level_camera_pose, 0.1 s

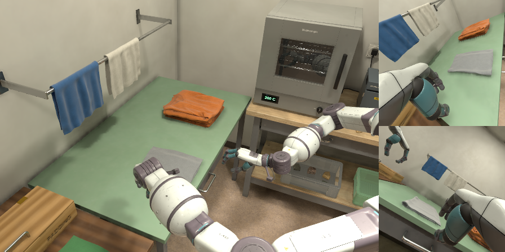R 214 1059 1186, -60 75 28, -68 -66 32, 39, tips 22 28 153, 30 87 155, 6 87 155. L -162 949 917, -3 100 8, 44 9 -89, 43, tips 22 -27 153, 30 -90 155, 6 -90 154. Base. Camera 1938, 1 57 82, 100 -1 0
R553765547440575528432434532039t500500500i500500500m500500500 L460737479497600508544509411043t500500500i500500500m500500500 B500500500

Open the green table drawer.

R552772547436571530436429530027t500507499i500496499m500498499 Li500499500m500500501
